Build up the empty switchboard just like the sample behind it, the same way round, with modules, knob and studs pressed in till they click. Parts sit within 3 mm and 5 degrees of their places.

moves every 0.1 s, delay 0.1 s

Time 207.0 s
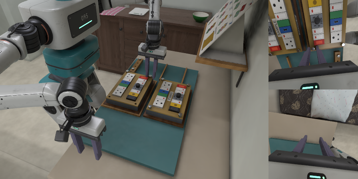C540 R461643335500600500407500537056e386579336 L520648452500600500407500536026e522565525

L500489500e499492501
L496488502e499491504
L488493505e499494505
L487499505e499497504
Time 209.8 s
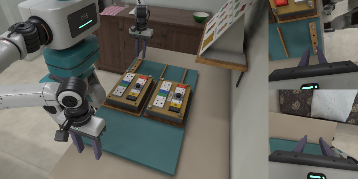C540 R461643335500600500407500537056e386579336 L507648503500600499407501537029e500569578

L500506504
L501507501e502497498
L501505500e502497498
L500503499
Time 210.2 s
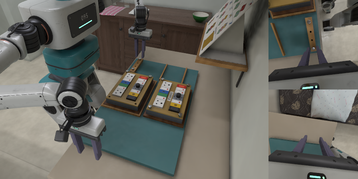C540 R461643335500600500407500537056e386578336 L507651507500600500407500537029e498570580

hold
L500500500
hold
hold
L500505500
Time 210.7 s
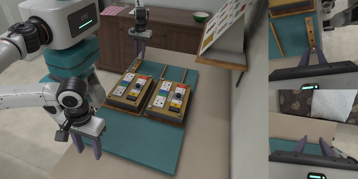C540 R461643335500600500407500537056e386579336 L507651507500600500407500537029e498570580

L500509500
L501510500
L500508499
L500505500
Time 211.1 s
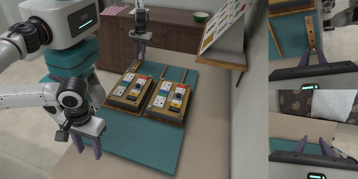C540 R461643335500600500407500537056e386579336 L507655507500600500407500537029e498571580

hold
L500500500
L500500500500500500471
hold
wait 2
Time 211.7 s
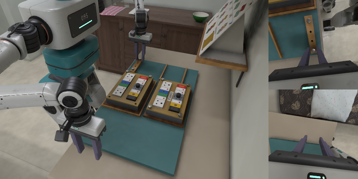C540 R461643335500600500407500537056e386579336 L507656507500600500407500537029e499571579

hold
hold
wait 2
L500496500
L500491500
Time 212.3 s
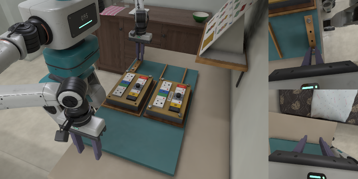C540 R461643335500600500407500537056e386579336 L507656507500600500407500537014e499571579

L500487500
L500484499
L498479494
L494474487
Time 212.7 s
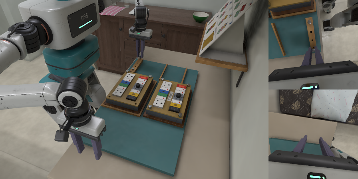C540 R461643335500600500407500537056e386579336 L507649506500600500407500537014e498570580

L488471470
L482472453e534472452
L478485444e536471438
L477499441
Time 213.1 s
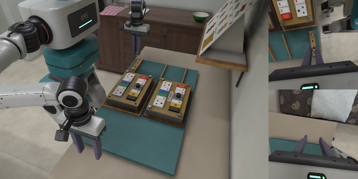C540 R461643335500600500407500537056e386578336 L501637490501600501407500537014e507562568

L476503440
L476502439
L476502438e509494427
L476502438e501494429
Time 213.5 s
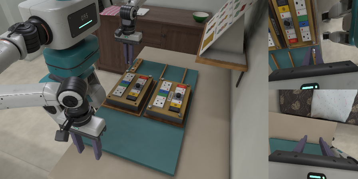C540 R461643335500600500407500537056e386579336 L490638464500600501407500537014e519555535

L476501439
L476501439
L477502439
L477502439e479505443
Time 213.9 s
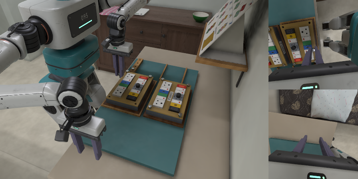C540 R461643335500600500407500537056e386578336 L479638437500600501407499537014e516554503

L479501444e476503450
L483501452
L490504468
L497506485
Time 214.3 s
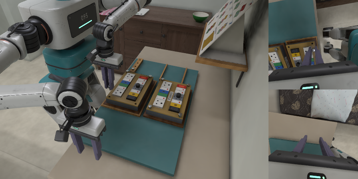C540 R461643335500600500407500537056e386578336 L469639415500600501407499537014e506556480

L501509495
L501511499
L501509499
L501505499
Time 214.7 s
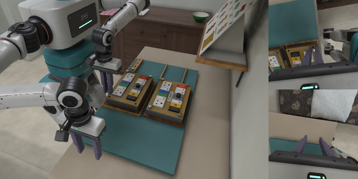C540 R461643335500600500407500537056e386578336 L469643413500600500407500537014e504559477

hold
L500501500
hold
hold
L500502500
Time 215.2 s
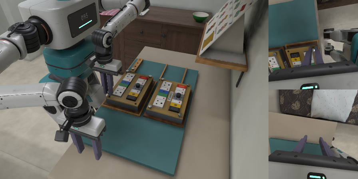C540 R461643335500600500407500537056e386578336 L469644412500600500407500537014e504560477

L500504500
L500505500
L500504500
L500503500
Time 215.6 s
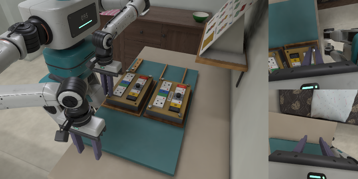C540 R461643335500600500407500537056e386578336 L469645412500600500407500537014e504561476

hold
hold
hold
L500503500
L500506500
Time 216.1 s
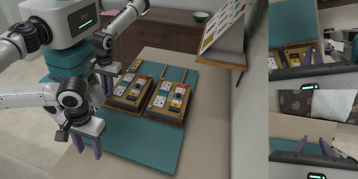C540 R461643335500600500407500537056e386578336 L469646412500600500407500537014e504561476

L500506500
L500505500
L500503500
hold
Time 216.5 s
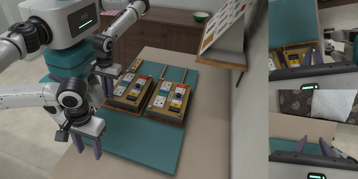C540 R461643335500600500407500537056e386578336 L469648412500600500407500537014e504563476

L500501500
hold
L500501500500500500512
hold
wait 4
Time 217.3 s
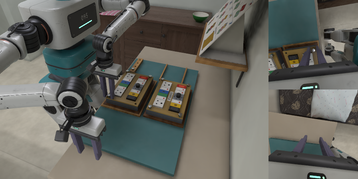C540 R461643335500600500407500537056e386578336 L469649412500600500407500537026e504563476

L500499500
L500493500
L501487500
L508490497
L515496494
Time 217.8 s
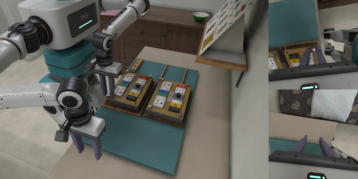C540 R461643335500600500407500537056e386578336 L469646412500600500407500537026e504562476

L511501496
L504505499e499499499
L500508500
L499509500
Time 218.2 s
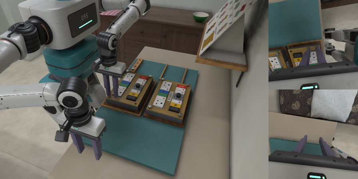C540 R461643335500600500407500537056e386579336 L473646411500600500407500537026e505562477

L499513500
L499516500
L499517500
L499516500
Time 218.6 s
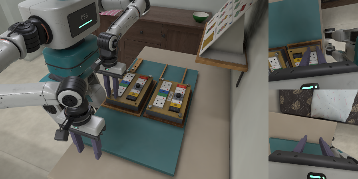C540 R461643335500600500407500537056e386578336 L473646411500600500407500537026e505562477

hold
hold
L499507500
L499499501
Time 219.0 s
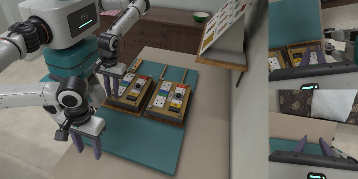C540 R461643335500600500407500537056e386579336 L473646411499600500407499537026e505562477

L501491505
L504485513499500499503
L510487530
L516492547e522487542
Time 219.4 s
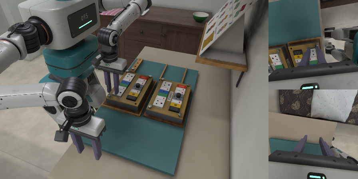C540 R461643335500600500407500537056e386579336 L475642415500600500407500537026e506560480

L519496556e523488552
L520499560e520492557
L521500562e516496561
L521499562e511497564
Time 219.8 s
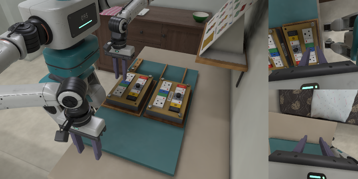C540 R461643335500600500407500537056e386578336 L483641440500600499407501537029e516555502

L520500562e505499565
L520500561
L519500557
L516501549
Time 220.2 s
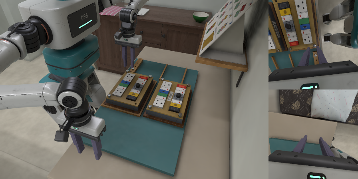C540 R461643335500600500407500537056e386578336 L492640467500600499407500537029e519555532

L510506531
L505512514
L503520505
L501525502e504510495
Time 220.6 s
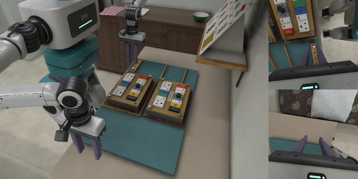C540 R461643335500600500407500537056e386578336 L496644479500600499407500537029e516559549

L500519500e503505493
L500511499
hold
L500501500
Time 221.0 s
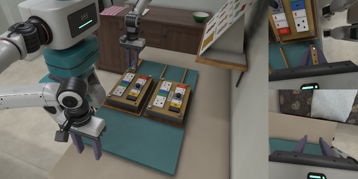C540 R461643335500600500407500537056e386579336 L496651479500600500407500537029e517562548

hold
hold
L500505500
L500510500
L500510500
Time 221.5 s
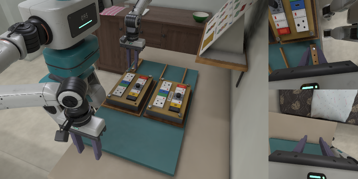C540 R461643335500600500407500537056e386578336 L496652479500600500407500537029e518563547

L500508500
L500505500
hold
hold
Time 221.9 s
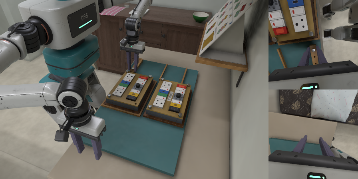C540 R461643335500600500407500537056e386578336 L496656479500600500407500537029e518565547

L500500500500500500471
hold
hold
hold
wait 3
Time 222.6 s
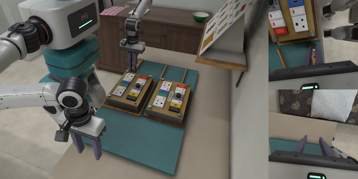C540 R461643335500600500407500537056e386578336 L496656479500600500407500537014e518565547

hold
L500495499
L500491500
L500488500
L500484499
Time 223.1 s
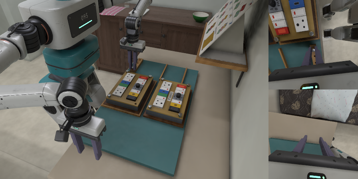C540 R461643335500600500407500537056e386578336 L496653479500600500407500537014e518564547

L500476493
L501471484
L502471465e504480465
L503475447
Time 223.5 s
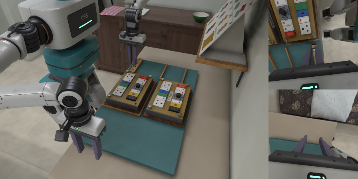C540 R461643335500600500407500537056e386578336 L496642473500600500407500537014e517559545

L503485436
L503495433
L504498433e496501438
L504496432e490501440
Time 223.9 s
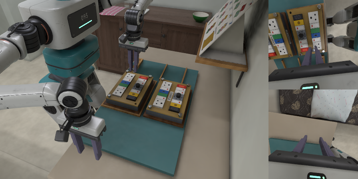C540 R461643335500600500407500537056e386578336 L497636445499600501407499537014e519555518

L504495432e485504441
L504495433e481507443
L505494436e477509446
L504496443e474510452
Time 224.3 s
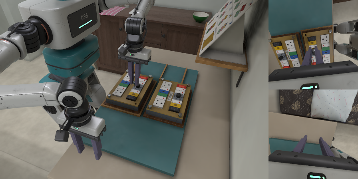C540 R461643335500600500407500537056e386578336 L499634415499600501407499537014e512557491

L503503461e479508466
L503509480e489508482
L503519493
L502526499
